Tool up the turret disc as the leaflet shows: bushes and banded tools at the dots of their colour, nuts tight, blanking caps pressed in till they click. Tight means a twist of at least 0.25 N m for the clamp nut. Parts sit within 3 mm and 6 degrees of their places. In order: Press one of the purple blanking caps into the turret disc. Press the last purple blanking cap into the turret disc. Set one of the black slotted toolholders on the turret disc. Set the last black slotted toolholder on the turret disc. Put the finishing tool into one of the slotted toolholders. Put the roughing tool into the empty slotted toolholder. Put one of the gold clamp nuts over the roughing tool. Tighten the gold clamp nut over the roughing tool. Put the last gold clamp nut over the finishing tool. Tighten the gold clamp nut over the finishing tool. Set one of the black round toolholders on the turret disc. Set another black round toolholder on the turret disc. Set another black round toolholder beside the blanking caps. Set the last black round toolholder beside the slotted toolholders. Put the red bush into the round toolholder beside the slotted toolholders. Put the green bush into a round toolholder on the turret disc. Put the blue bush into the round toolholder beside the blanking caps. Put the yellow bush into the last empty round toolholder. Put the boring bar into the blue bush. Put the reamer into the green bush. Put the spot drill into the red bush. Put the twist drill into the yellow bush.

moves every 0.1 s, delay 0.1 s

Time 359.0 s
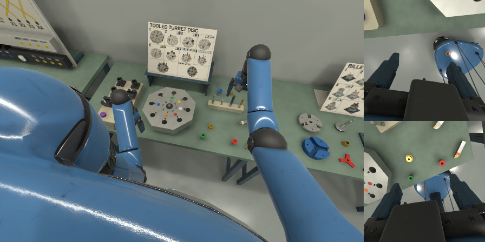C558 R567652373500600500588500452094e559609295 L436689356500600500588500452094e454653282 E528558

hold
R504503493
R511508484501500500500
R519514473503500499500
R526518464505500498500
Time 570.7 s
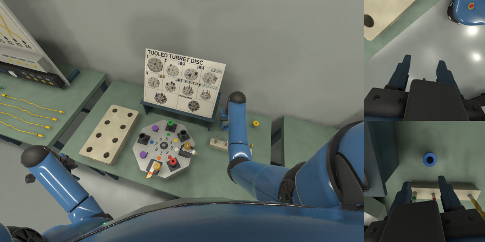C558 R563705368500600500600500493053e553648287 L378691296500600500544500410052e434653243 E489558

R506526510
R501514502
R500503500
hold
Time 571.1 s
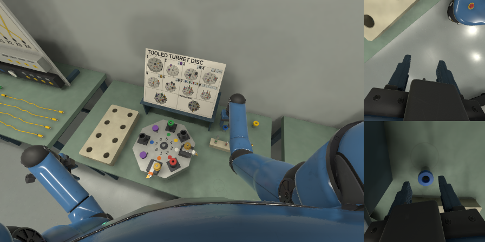C558 R566714373500600500600500494053e554645294 L378691296500600500544500410052e434653243 E489558

R499500500500499500500
hold
R500500500500500500500
R501501500
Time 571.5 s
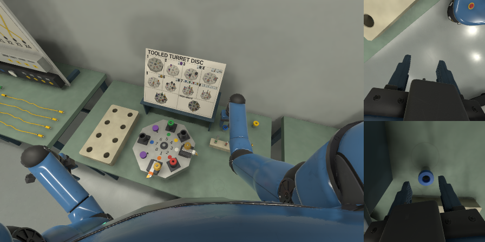C558 R566714373500600500600500494053e555645294 L378691296500600500544500410052e434653243 E489558

R502508500
R503515501
R502515501
R501512501
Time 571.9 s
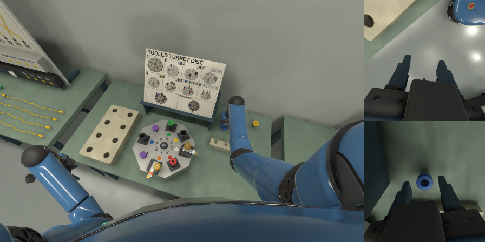C558 R566719373500600500600500494053e555645295 L378691296500600500544500410052e434654243 E489558

R500507501
hold
hold
R500500499500500500469
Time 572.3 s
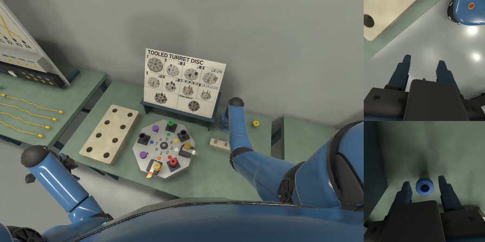C558 R566721373500600500600500494053e555644296 L378691296500600500544500410052e434653243 E489558

hold
hold
hold
hold
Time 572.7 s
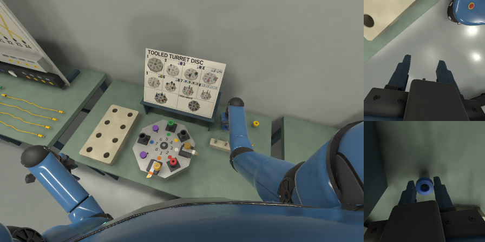C558 R566722373500600500600500494033e555644296 L378691296500600500544500410052e434654243 E489558

hold
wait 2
R500484500
R499467500
R494452498
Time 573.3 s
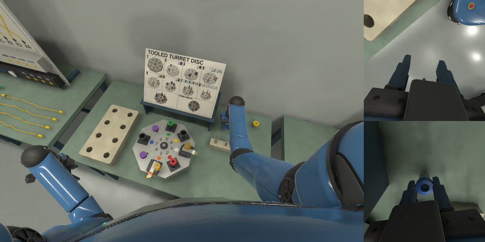C558 R566717373500600500600500494032e555645295 L378691296500600500544500410052e434653243 E489558

R487444493
R474447487
R462457481
R452470476
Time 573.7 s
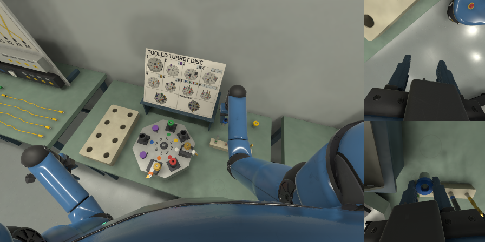C558 R558694369500600501600500494032e552647291 L378691296500600500544500410052e434653243 E489558

R446481474
R443487474502500501500
R442489475505500502500
R441489477505500502500
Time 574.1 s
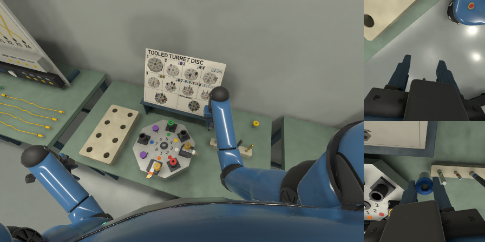C558 R534686358500600503600500494032e546650282 L378691296500600500544500410052e434653243 E489558

R440489479503500503500
R439490483502500503500
R437490486502500503500
R436489490501500503500
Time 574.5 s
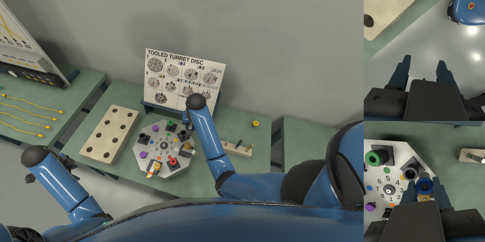C558 R508682350497600509600503494032e541652276 L378691296500600500544500410052e434654243 E489558

R436489492
R436489495498500501500
R436489497497500500500
R436490499496500499500
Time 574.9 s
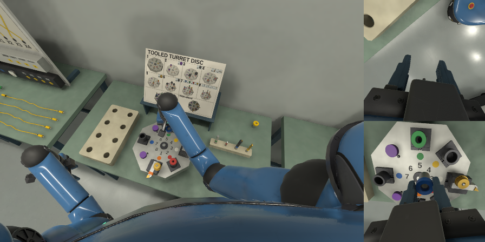C558 R483678347496600508600505494032e530648282 L378691296500600500544500410052e434653243 E489558

R437492500495500498500
R439501500496500497500
R445511500497500498500
R463519500
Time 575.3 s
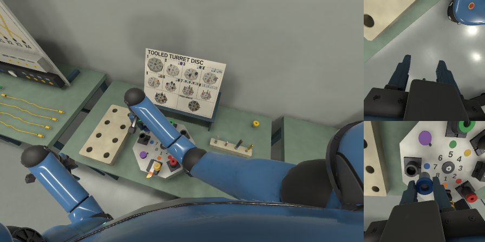C558 R453677346500600501600500494032e511637292 L378691296500600500544500410052e434653243 E489558

R482522500
R495515500
hold
hold
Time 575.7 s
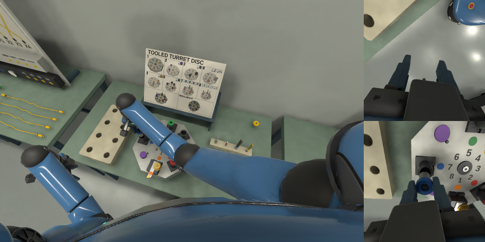C558 R446684347500600500600500494032e505633294 L378691296500600500544500410052e434653243 E489558

hold
R501506500
R502513501
R502514502
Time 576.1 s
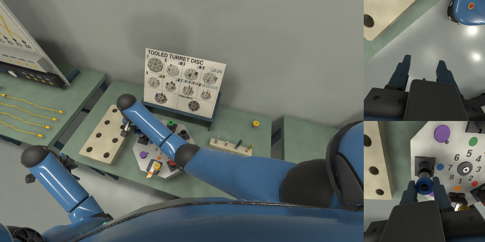C558 R446686347500600500600500494032e506633294 L378691296500600500544500410052e434653243 E489558

R502512501
R501514500500500500500
R500517499
R500516500
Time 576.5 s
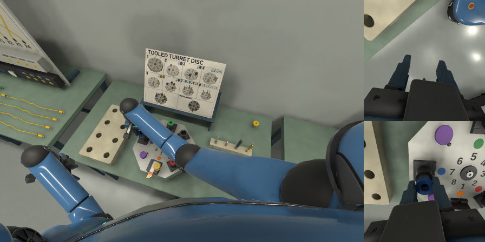C558 R446693347500600500600500494032e506633294 L378691296500600500544500410052e434653243 E489558

R501512500
R501506500
hold
hold
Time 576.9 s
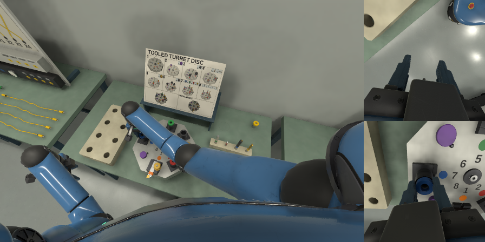C558 R446697347500600500600500494032e506633294 L378691296500600500544500410052e434653243 E489558

hold
R501501499500500499515
hold
R501500500
hold
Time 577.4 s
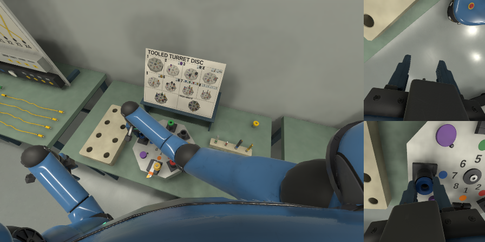C558 R446697347501600500600499494032e505633294 L378691296500600500544500410052e434654243 E489558

R500499500
R500496499
R501484499
R505473500
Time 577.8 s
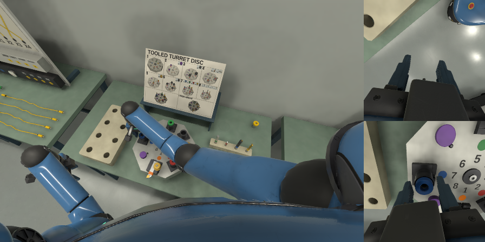C558 R446696347501600500600499494047e505633294 L378691296500600500544500410052e434653243 E489558

R522469501
R541473501501500500500
R554486501502500500500
R560499502503500500500
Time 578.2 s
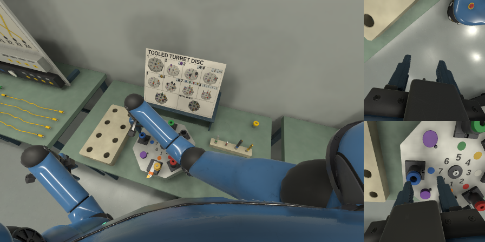C558 R456684348500600501600500494047e512638291 L378691296500600500544500410052e434653243 E489558

R562506502
R561509501502500499500
R561510501503500499500
R561510501503500499503
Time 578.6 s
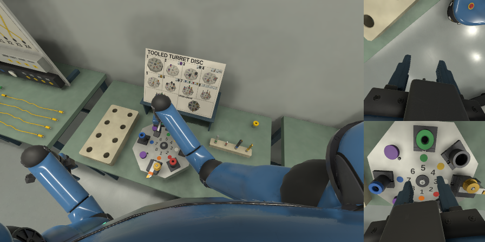C558 R482685348500600505600500494047e528647283 L378691296500600500544500410052e434653243 E489558

R560509502502500499500
R561510504502500499500
R561510506503500499500
R560510508503500499500
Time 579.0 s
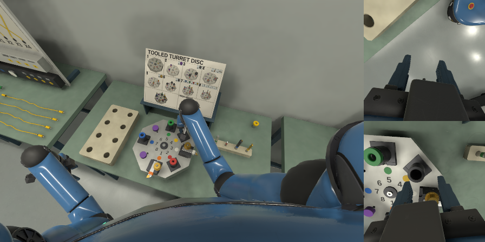C558 R509689349500600509600500494050e541652274 L378691296500600500544500410052e434653243 E489558

R560509510503500499500
R560509511
R559510512502500499500
R559510515503500499500
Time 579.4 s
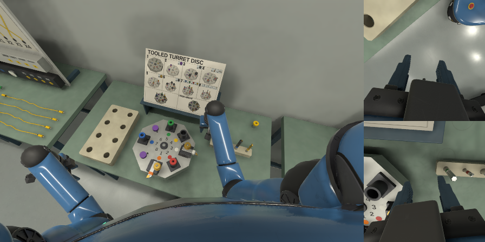C558 R536694353500599512600500494050e547653269 L378691296500600500544500410052e434653243 E489558

R559509517503500499500
R559509518503500499500
R558509520503500499500
R558509522503500499500
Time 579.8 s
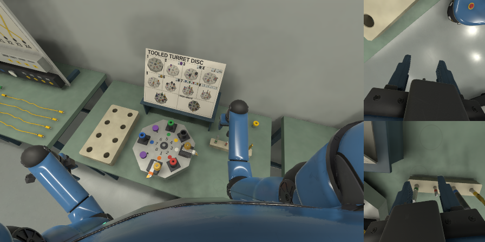C558 R562698360500599516600501494050e551653272 L378691296500600500544500410052e434654243 E489558

R557509522503500499500
R557509522503500499503
R558509523503500499500
R557510522503500499500
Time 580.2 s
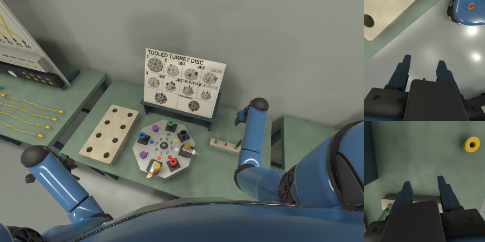C558 R587702369501598520600500494050e559650283 L378691296500600500544500410052e434653243 E489558

R555512521503501499500
R550515520503501499500
R536518515503500499500
R521517508
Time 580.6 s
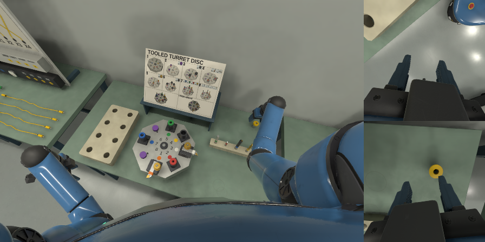C558 R611708379501597524600500494053e571642295 L378691296500600500544500410052e434654243 E489558

R509510503
R502503501
hold
hold
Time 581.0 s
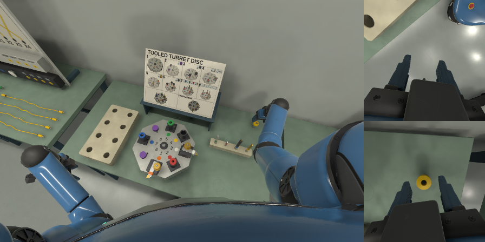C558 R616713381502597525600500494053e575639299 L378691296500600500544500410052e434653243 E489558

R499509502
R498517504
R498518503
R499514501501500500500
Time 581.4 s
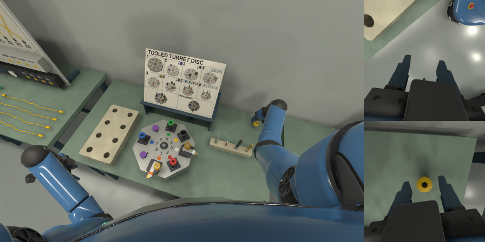C558 R616717382502597525600500494053e576638301 L378691296500600500544500410052e434654243 E489558

R500507499
hold
hold
R500500500500500500469
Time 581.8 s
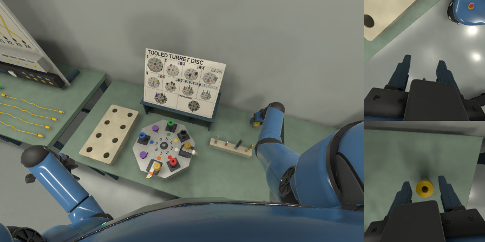C558 R616721382502596526600500494053e577637301 L378691296500600500544500410052e434653243 E489558

hold
hold
hold
hold
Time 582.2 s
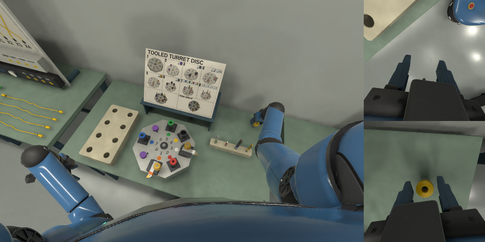C558 R616721382502596526600500494041e577637301 L378691296500600500544500410052e434653243 E489558

hold
hold
hold
R495487498
R488475497
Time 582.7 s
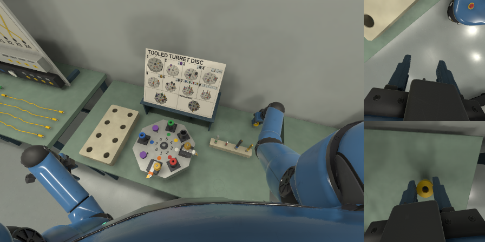C558 R616721382502596526600500494032e577637302 L378691296500600500544500410052e434653243 E489558

R473471494
R458472489
R449476487
R446480487
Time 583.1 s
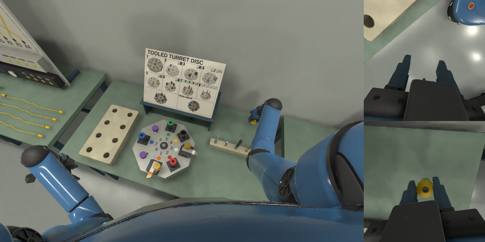C558 R604709379502596526600499494032e567644292 L378691296500600500544500410052e434653243 E489558

R445483487
R445483487
R445483487
R446483486
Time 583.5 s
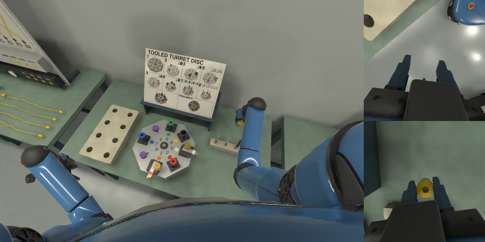C558 R580701373502596526600499494032e557650281 L378691296500600500544500410052e434653243 E489558

R445483486
R445483486
R445483487
R445482487
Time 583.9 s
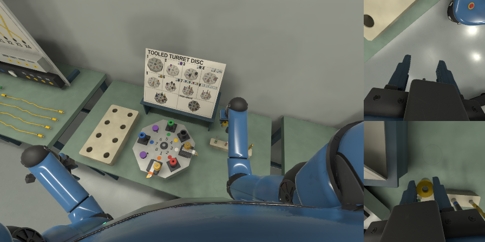C558 R556694367503596526600499494032e550653273 L378691296500600500544500410052e434654243 E489558

R445483487
R445483487
R444483487
R444483487
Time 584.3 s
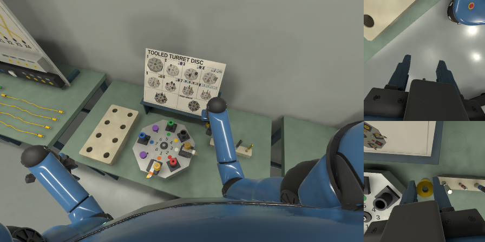C558 R532686361502596526600499494032e546653270 L378691296500600500544500410052e434653243 E489558

R446486487
R449492488
R461501491
R476508495
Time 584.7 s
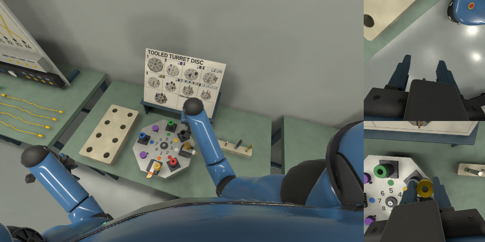C558 R511681356502596527600499494032e540652273 L378691296500600500544500410052e434654243 E489558

R490507498
hold
R500499500
hold
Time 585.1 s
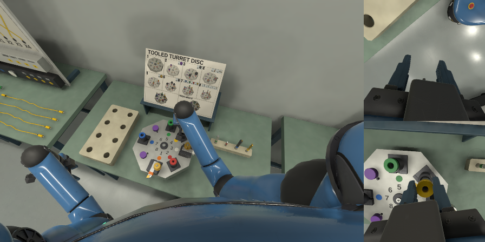C558 R502683354502596526600500494032e539652273 L378691296500600500544500410052e434653243 E489558

hold
hold
R499506499
R499513498
